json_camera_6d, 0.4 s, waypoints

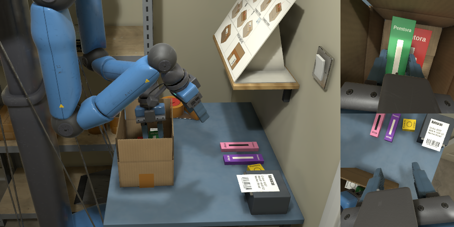R 80 -5 1064, 45 61 65, 50 43 -75, 55. L -53 92 1200, 11 97 24, -99 10 4, 38. Base. Camera 834, 1 -85 -53
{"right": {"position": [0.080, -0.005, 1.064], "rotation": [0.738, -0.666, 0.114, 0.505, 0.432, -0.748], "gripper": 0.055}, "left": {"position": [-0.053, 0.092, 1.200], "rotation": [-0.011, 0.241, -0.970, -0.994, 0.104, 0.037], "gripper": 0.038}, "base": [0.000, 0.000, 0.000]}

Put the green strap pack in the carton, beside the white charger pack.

{"right": {"position": [0.078, 0.027, 1.054], "rotation": [0.802, -0.597, 0.015, 0.380, 0.491, -0.784], "gripper": 0.055}, "left": {"position": [-0.052, 0.123, 1.216], "rotation": [-0.018, 0.241, -0.970, -0.994, 0.102, 0.044], "gripper": 0.001}, "base": [0.000, 0.000, 0.000]}
